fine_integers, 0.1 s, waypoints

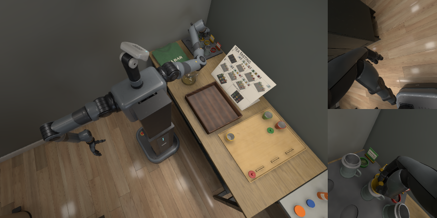R 404 -811 968, 5 -2 -100, 15 -99 2, 11, tips 17 31 124, 25 60 125, 6 58 125, -14 43 57. L 97 473 682, -15 -50 -85, 44 -80 40, 96, tips 17 13 122, 29 -106 123, 6 -107 125, -18 -107 121. Base. Camera -434 107 2000, 37 -19 -91, -54 -84 -4
40424,-81136,96800,31123,2360,689,1136,1666,3103,12388,2463,5975,12526,560,5804,12467,-1356,4293,5668,9693,47265,68225,25752,5557,-3603,9600,1687,1264,12196,2906,-10598,12349,560,-10690,12459,-1799,-10703,12099,0,0,0

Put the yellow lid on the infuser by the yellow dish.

40432,-81142,97586,31166,2359,635,2466,1666,2303,12388,2563,6875,12526,560,6803,12467,-1356,4193,6068,9716,47317,68282,25753,5557,-3605,9600,1684,1263,12196,2906,-10597,12349,560,-10690,12459,-1799,-10703,12099,13,-1,-3
